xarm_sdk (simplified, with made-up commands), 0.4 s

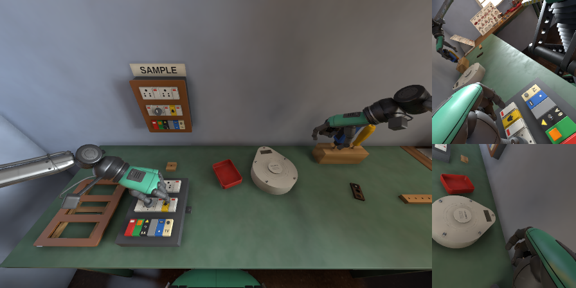R 524 -416 168, -2 -1 -100, 64 77 -2, 43, tips 15 7 119, 15 86 119, 6 44 74, -10 40 66, -22 39 59. L 339 190 87, -2 -13 -99, 8 99 -13, 36, tips 15 -12 124, 16 -82 125, 6 -43 74, -10 -40 66, -21 -39 59. Base. Head 0 38. Camera 131 0 539, 72 0 -69, 0 -100 0
right.set_servo_cartesian([523.7, -415.9, 167.7, -178.6, -0.6, 140.5])
right.set_gripper_position(377)
right.move_thumb(15.4, 7.3, 118.8)
right.move_index(14.7, 86.3, 119.5)
right.move_middle(5.9, 43.5, 74.1)
right.move_ring(-10.1, 40.2, 65.8)
right.move_little(-21.5, 38.9, 59.2)
left.set_servo_cartesian([339.3, 190.0, 87.3, -172.6, -0.7, 175.3])
left.set_gripper_position(316)
left.move_thumb(15.4, -11.8, 124.1)
left.move_index(15.5, -81.8, 125.2)
left.move_middle(6.3, -43.3, 74.2)
left.move_ring(-9.5, -40.4, 65.7)
left.move_little(-20.9, -38.7, 59.4)
base.move(0.0, 0.0, 0.0)
head.move(0.1, 37.9)

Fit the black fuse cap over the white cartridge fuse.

right.set_servo_cartesian([524.2, -415.8, 167.8, -178.5, -0.6, 140.5])
right.set_gripper_position(374)
right.move_index(14.7, 86.1, 119.3)
right.move_middle(6.0, 43.7, 73.9)
right.move_ring(-10.2, 40.2, 66.0)
right.move_little(-21.5, 39.1, 59.0)
left.set_servo_cartesian([339.1, 189.9, 114.0, -171.9, -0.6, 175.3])
left.set_gripper_position(315)
left.move_thumb(15.2, -11.6, 124.4)
left.move_index(15.5, -81.7, 125.3)
left.move_middle(6.3, -43.3, 74.3)
left.move_little(-20.7, -38.6, 59.4)
base.move(0.1, 0.2, 0.0)
